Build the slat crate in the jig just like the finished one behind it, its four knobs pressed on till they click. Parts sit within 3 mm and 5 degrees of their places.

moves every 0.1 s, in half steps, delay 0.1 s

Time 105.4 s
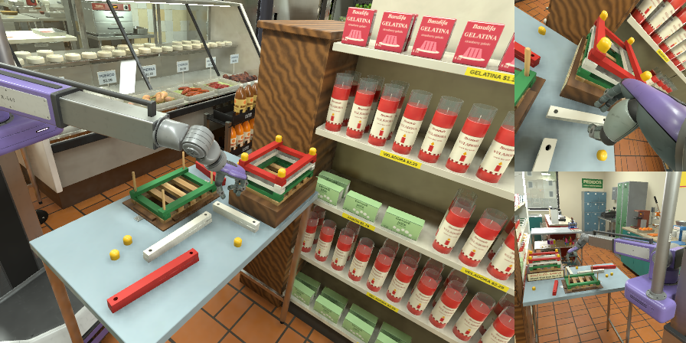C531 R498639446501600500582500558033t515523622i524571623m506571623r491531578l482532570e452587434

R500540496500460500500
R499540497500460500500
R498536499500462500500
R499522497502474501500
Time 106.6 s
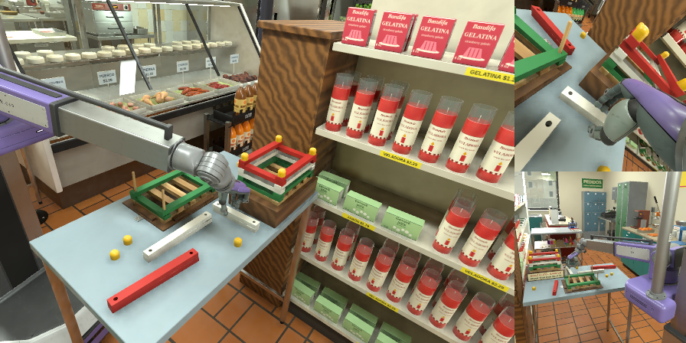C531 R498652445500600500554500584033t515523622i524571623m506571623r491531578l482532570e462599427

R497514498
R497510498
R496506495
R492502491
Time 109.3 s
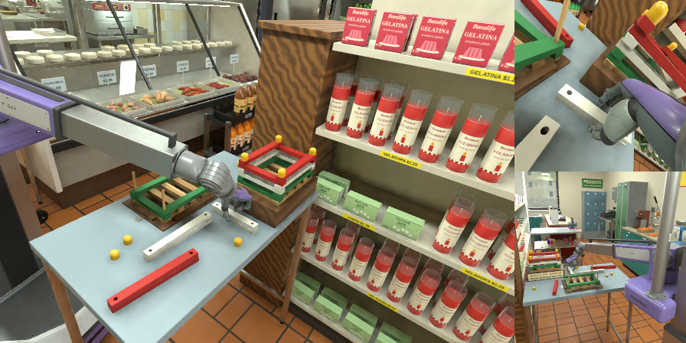C531 R501659448500600500558500582033t515523622i524571623m506571622r491531578l482532570e463605429

Rt500506499i500496500m500497500
Rt500506500i500496500m500497501
Ri500496500m500497501
Rt500504500i500495500m500496500
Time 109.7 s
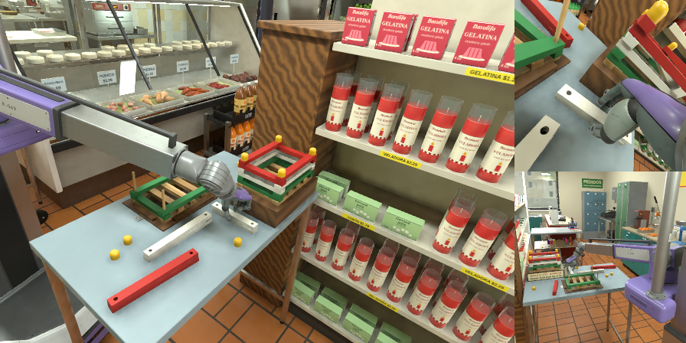C531 R501659448500600500558500582025t515528622i524568623m506569623r491531578l482532570e463605429

Rt500504500m500495500
Rt500500499i499500500m500495500
Rt500504498i500498499m500499499
Rt501511497i499494499m500497498r500499497l501500498
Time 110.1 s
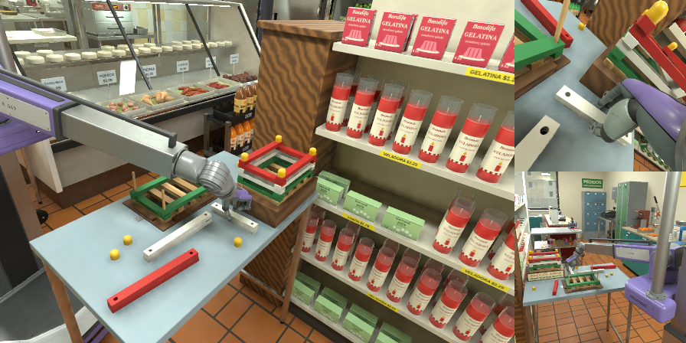C531 R501659448500600500558500582022t515528622i523566623m506565623r491531578l482532570e463605429

Rt502517494i499491498m500494497r500499496l501499496
R497492501t502517494i499491498m500492497r500499496l502499496
R497470501i499491498r500499496l502499496
R496442500r500499496l501500496
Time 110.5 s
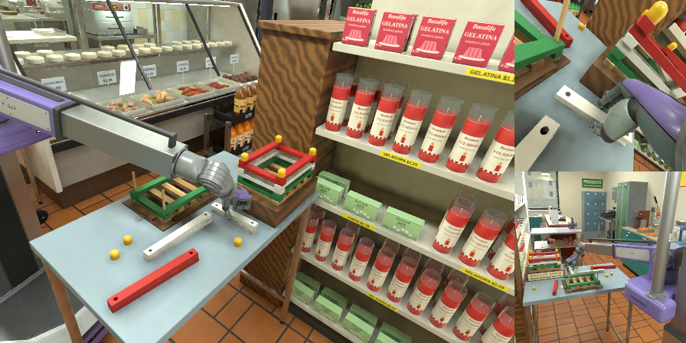C531 R501659448500600500558500582019t515531621i524565623m507566623r491530575l483531566e463605429

R484412500t502515495r500499496l501499496
R467398502500502500500r500499496l501499496
R442400504r500499496l501500496
R422410503m499492497r500499496
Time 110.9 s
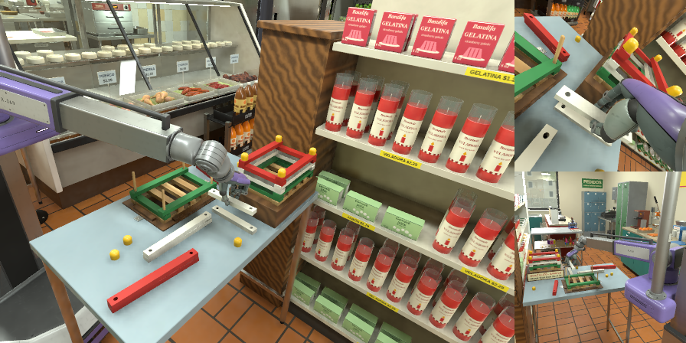C531 R497643448500600500558500581019t515531621i524565623m507566623r492529571l484530560e461593430

R405428505r500499496
R395444506r500500496l500500499
R386456506
R383466506
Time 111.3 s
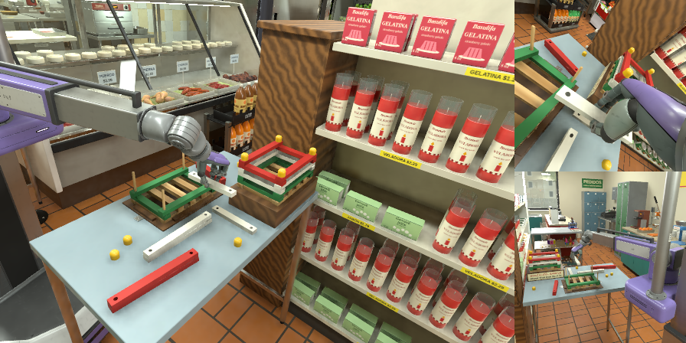C531 R479630449500600500559500581019t515531621i524565623m506566623r492528567l484531557e444580432

R380472507500502500500i499490498r500500497
R380476507
R379478506
R380480507
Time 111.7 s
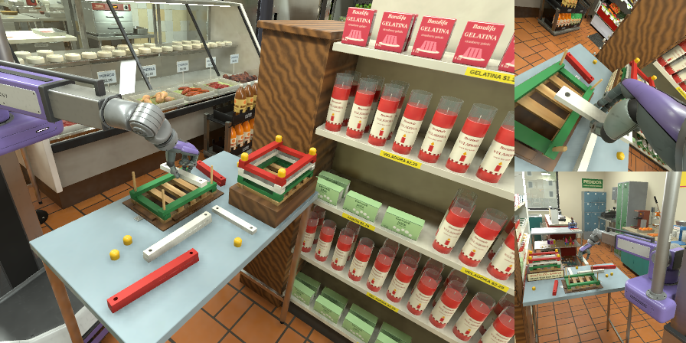C531 R457625451501600500560500580019t515531622i524565623m506566623r492528565l484531557e422575434

R388488507
R398496505502500501500
R424512504
R451524502
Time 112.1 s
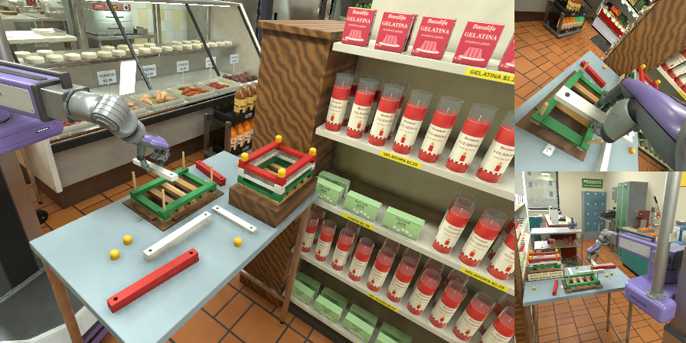C531 R436623452501600500560499580019t515531622i524564623m506566623r492528565l484531557e401574436

R477530500
R489526498
R498516499
hold
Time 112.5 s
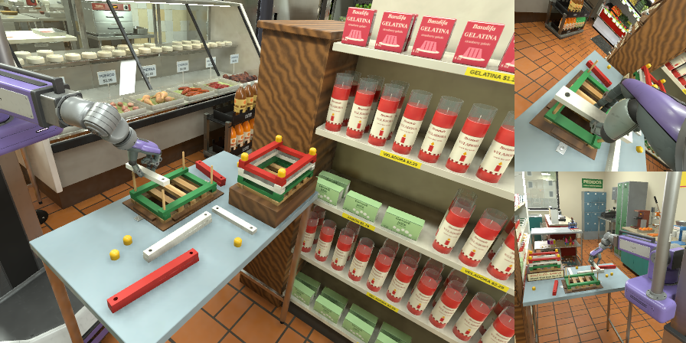C531 R432629452501600500560499580019t515531622i524564623m506566623r492528565l484531557e395578437

hold
hold
R496502495502506501500
R495504493503512499500
R497506494
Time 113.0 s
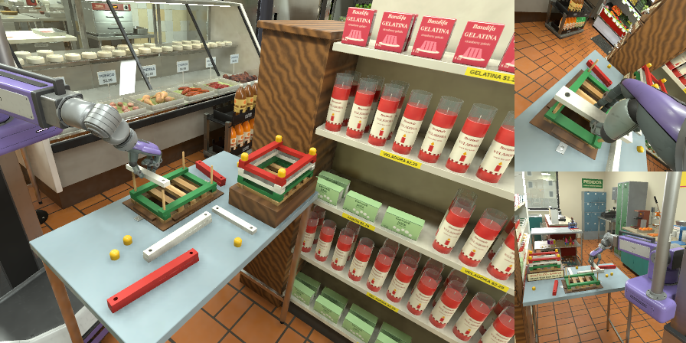C531 R432629452500600501560499580019t515531622i524564623m506566623r492528565l484531557e395578437

hold
R498502499
hold
hold
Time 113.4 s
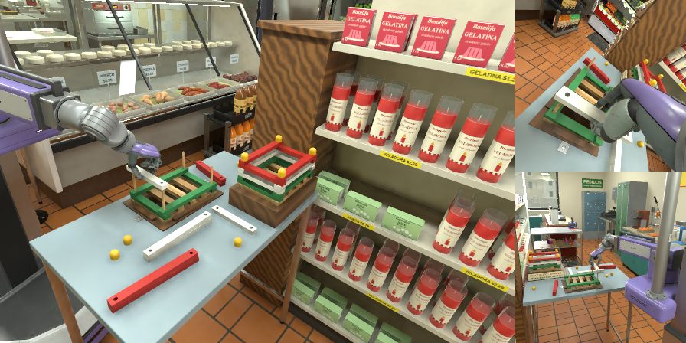C531 R432630451501600502564498577019t515531622i524564623m506566623r492528565l484531557e393580436

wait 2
R498500499502500501500t503515495i498490497
R498502499503498502500
R498506499
R498510499
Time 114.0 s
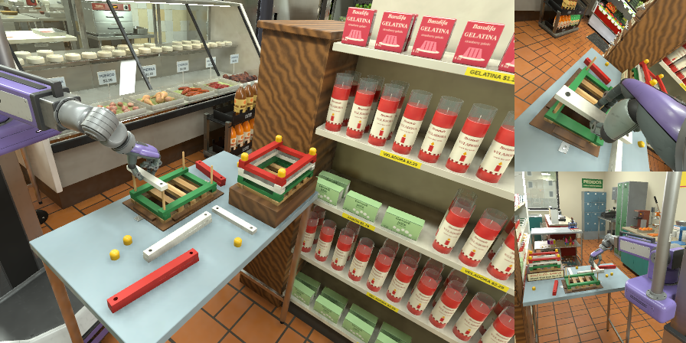C531 R432631451500600502563498577019t516531622i524564623m506565622r492528565l484531557e394580436

R498510499
R498510499
R498510499
R498510499
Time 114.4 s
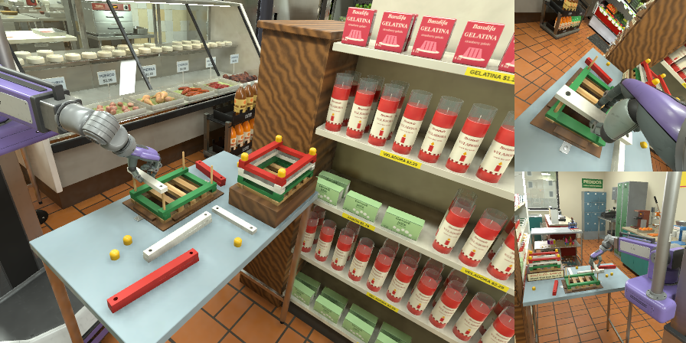C531 R432633451500600503563498578019t516531622i524564623m506565622r492528565l484531557e394582436

hold
hold
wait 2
R498504499
R498508499
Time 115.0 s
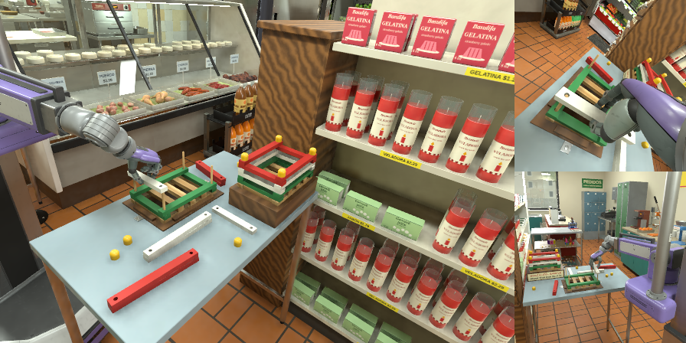C531 R432634451500600503563498578019t516531622i524564623m506565622r492528565l484531557e394583436

hold
R498498499
hold
hold
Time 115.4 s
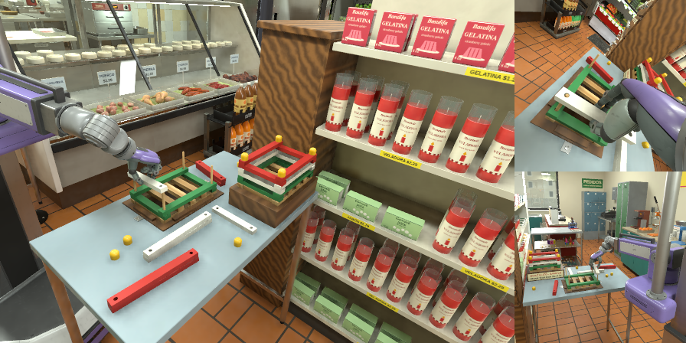C531 R432635451500600503563498578019t516531622i524564623m506565622r492528565l484531557e394583436

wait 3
R498520499t501516495m500494498
R498542499
R498562499
R500568500
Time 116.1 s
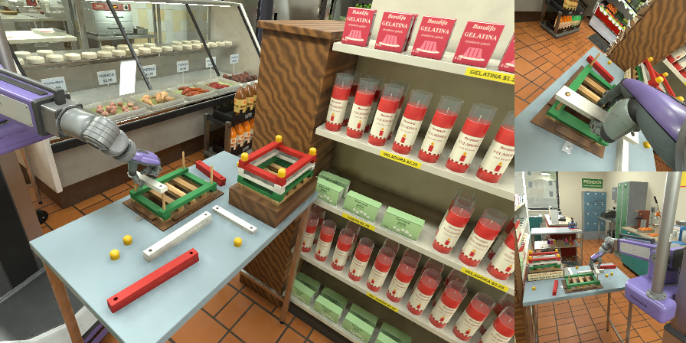C531 R432638451500600503563498578018t515531622i524564623m506564622r492528565l484531557e394586436

R497560498t501509496i499495499m500497499r500501498
R495570497
R505502499502500501500t501508497i500498500l500500501
hold
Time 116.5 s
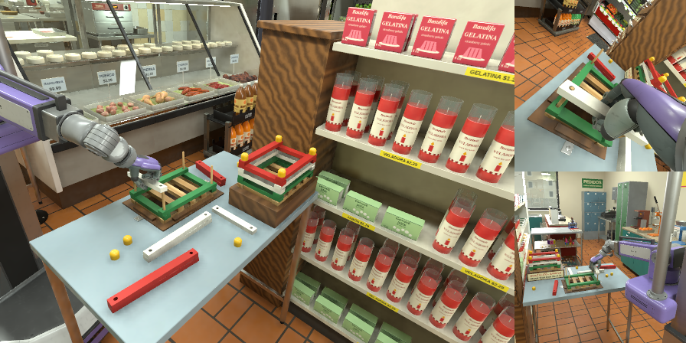C531 R432641452504600502563496578003t516539619i522557621m506558620r493529562l483530556e393589436

Rt501509497i500496499m500499500
hold
Ri499495499m500499500
Rt501510497
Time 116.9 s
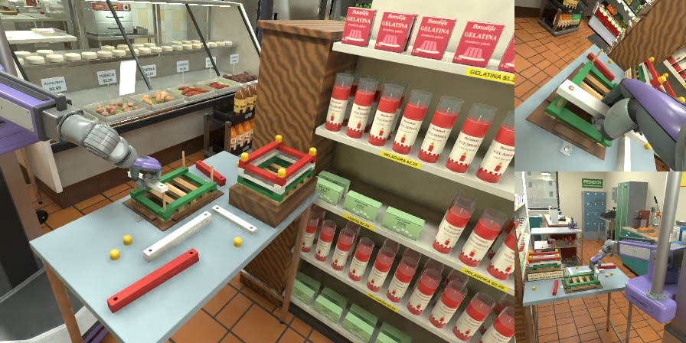C531 R433641452504600502562496578003t516539619i523558622m506557620r492529563l482530557e393589436

R498500499
R498498499
R498498499
R498496499504500500500t501510496
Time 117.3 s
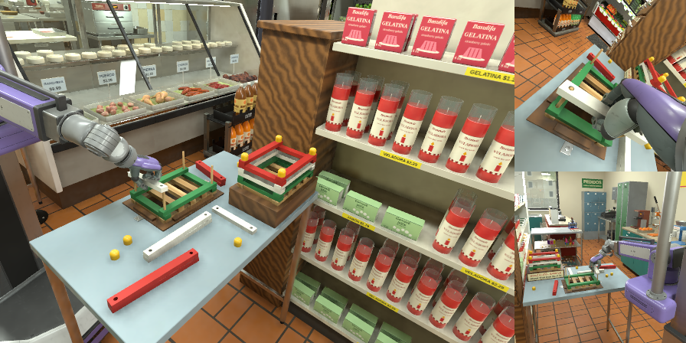C531 R433641452504600503563496578004t516539620i523559622m506556620r492529563l482530557e393589436

R498494499507498500500
R499492502510496499500
R499492502510496499500
R499492502513496498500
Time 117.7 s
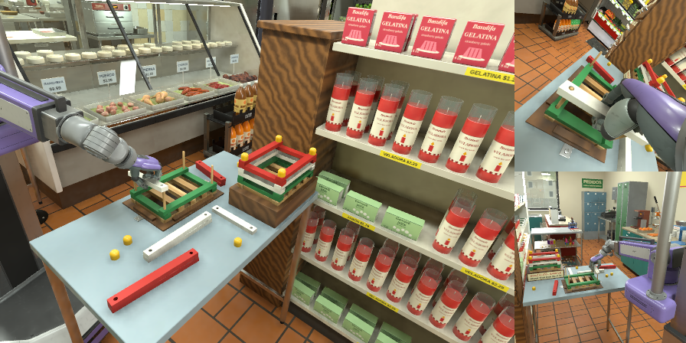C531 R433640452504600507561492579003t516539620i523559622m506556620r492529563l482530557e393589435

R500494500513496498500
hold
R498496499t501510497i499492498m500498500
hold
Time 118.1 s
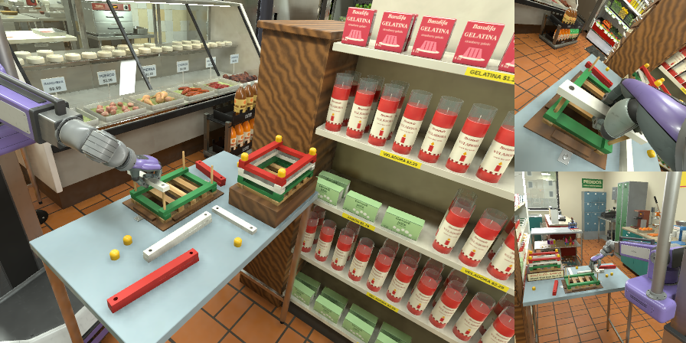C531 R433640453505599513560486579003t516540619i523559622m506556620r492529563l482530557e394590432

hold
hold
R498498499501500498500
hold
R498500499502500501500
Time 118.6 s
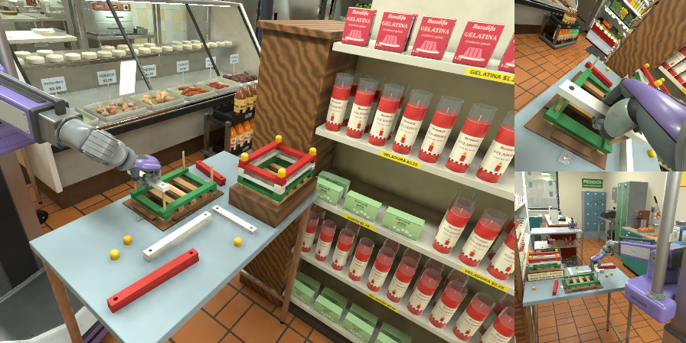C531 R433639453505599513560486579002t516539620i523559622m506554620r492529563l482530557e394590432

R498502499503500502500
R498504499503500502500
R498504499503500502500
R497504501504500505500t502511496
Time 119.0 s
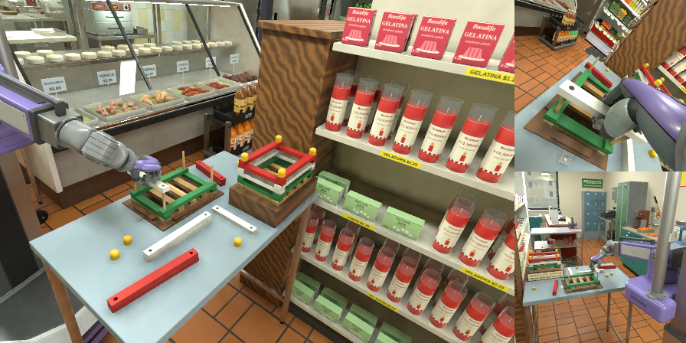C531 R433640453505599515560485579002t516539620i523559622m506554620r492529563l482530557e394591431

R497504501504500505500
R498506499
R498510499502500501500
R498510499
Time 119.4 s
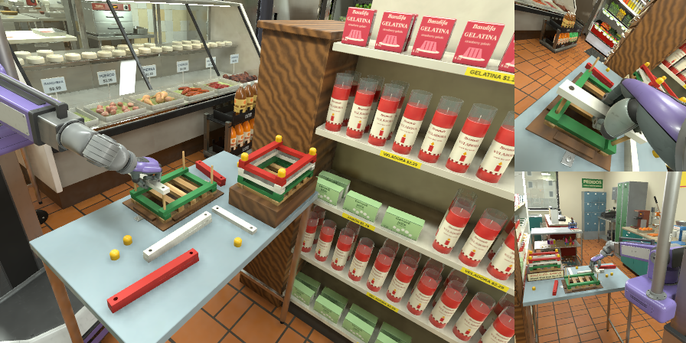C531 R433641453502598517560485578002t516539620i523559622m506554620r492529563l482530557e395592431

hold
hold
hold
R498516499
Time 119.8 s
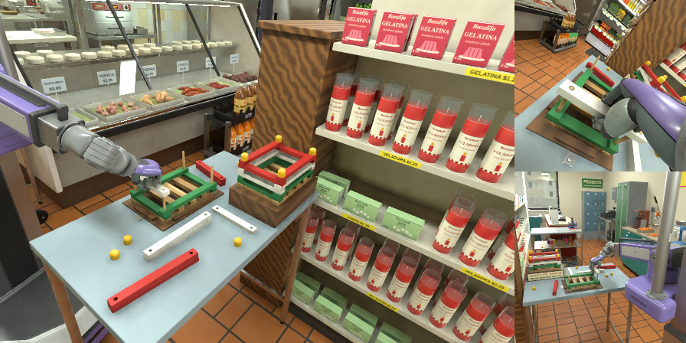C531 R433643453502598518561485578002t516540620i523559622m506554620r492529563l482530557e395594431

R498534499
R498546499
R498546499
R498540499
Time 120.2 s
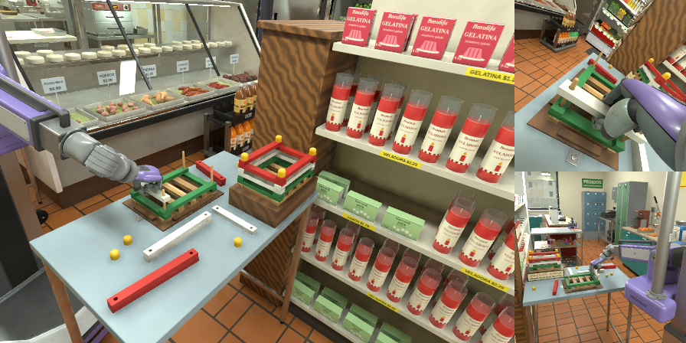C531 R433649453502598518561485578002t516540620i523559622m506554620r492529563l482530557e395598430

R498532499
R498516499
hold
hold
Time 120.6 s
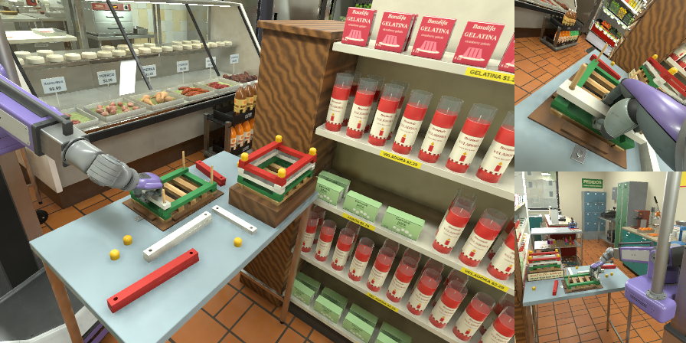C531 R433654453502598518561485578002t516540620i523559622m506554620r492529563l482530557e396603430

Rt502508497i499494498
Rt501503499i500498499
Rt500499500i500501500l500500501
Rm500501500l500500501
Rt500499500m500502500l501500500
Rt500499500i500501500m500502500l501500500
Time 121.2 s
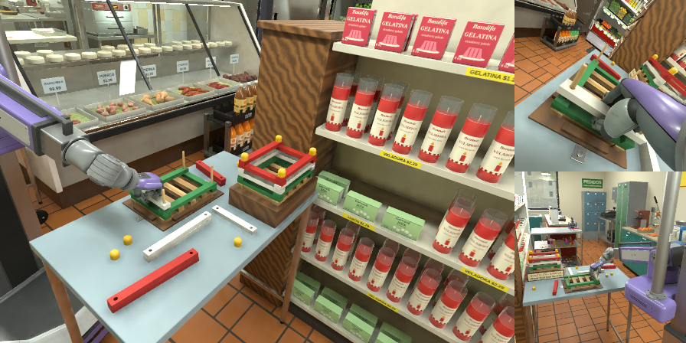C531 R433654453502598518561485578004t516538620i523561622m506555620r492529563l482530557e396603430

Rt500497500i500503500m500504500
Rt500491501i500507501m500508502r500500503l500500503
Rt499484501i500509500m500512502r500499506l500500505
R498500499t499482502i500507500m500511502r499501509l500501509
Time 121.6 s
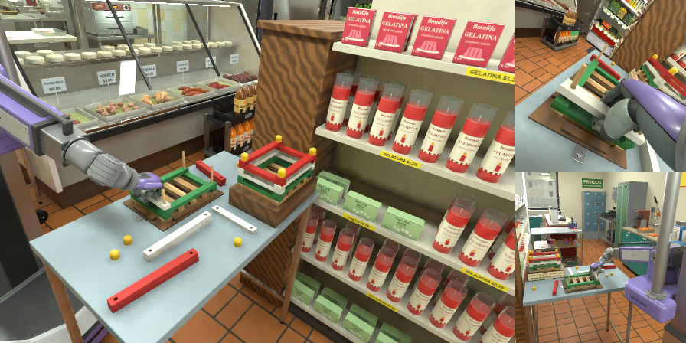C531 R433654453502598518560485578011t516536620i523564623m506560620r492529564l482530557e396603430

Rt499483502l501501506
Rt499486502m500503501
Rt500500501m500502501r500501503l500501502
Rt500506500r500501503l500501502
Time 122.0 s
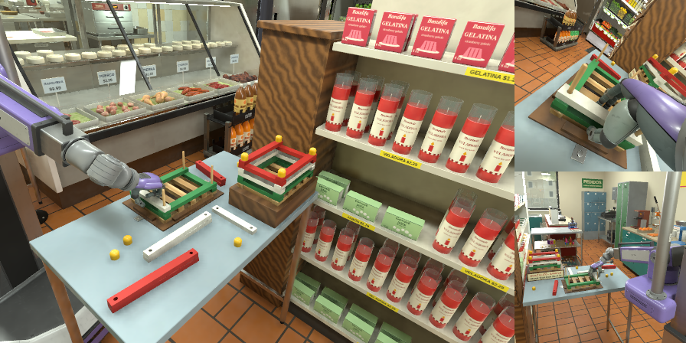C531 R433655453502598518560485578038t515517622i523571623m506570622r492530573l482531565e396603430

Rr500501503l500501502
Rr500501503l500501505
hold
Rt500501500
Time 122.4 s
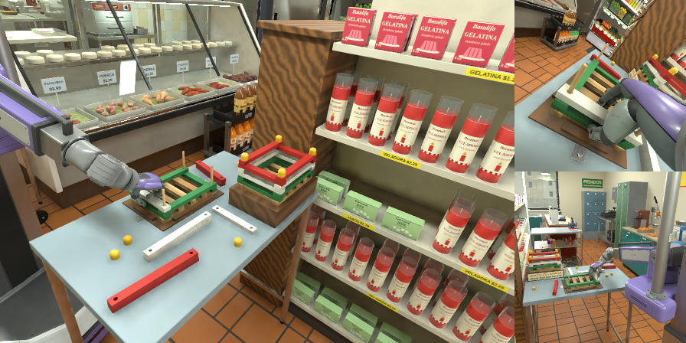C531 R433655453502598518560485578034t515523622i523571623m506571623r492531577l482532568e396603430

hold
hold
hold
R500500500
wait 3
R497472501
R498444499
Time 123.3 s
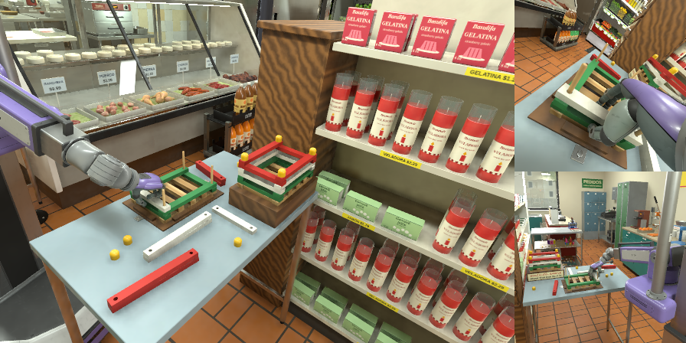C531 R433655453502598518560485578033t515523622i523571623m506571623r492532578l482532571e396604430

R500414500
R507398500497498501500
R522392499495498501500
R540396495493496500500
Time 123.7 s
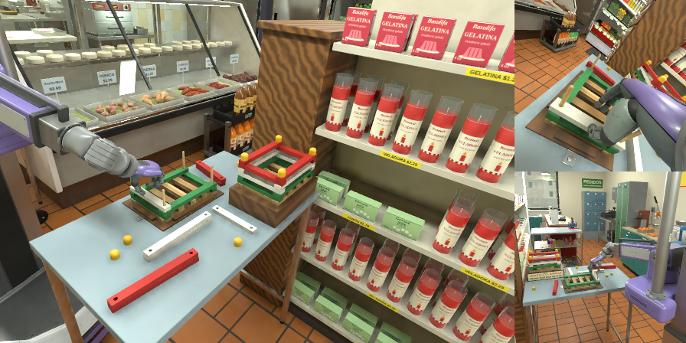C531 R433641453502599517560485578033t515523622i523571623m506571623r492532578l482532571e396592431

R567418492
R589444489496496500500
R606478488495498501500
R611506488493498500500
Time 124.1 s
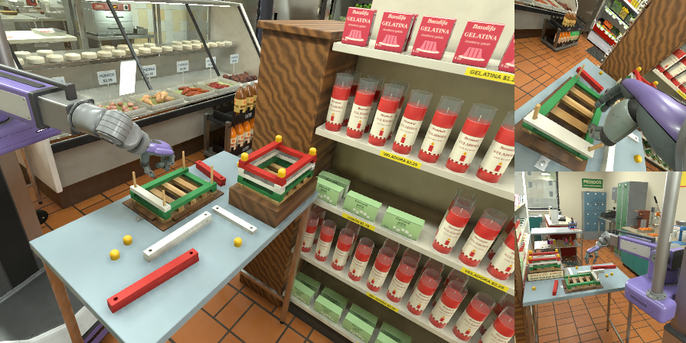C531 R444625452501599513559489580033t515523622i523571623m506571623r492532578l482532571e407578430

R609526487494498499500
R607534486494498499500
R605538487494498499500
R605542487492498498500
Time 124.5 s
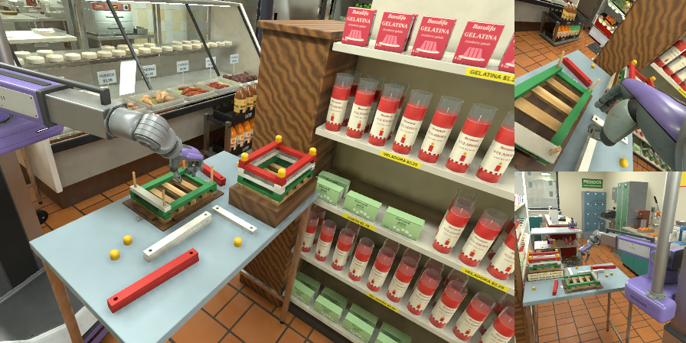C531 R465628449500600509557493582033t515523622i523571623m506571623r492532578l482532571e429580428

R604548488492496498500
R601550489494496499500
R592556489494498499500
R578560489494498499500
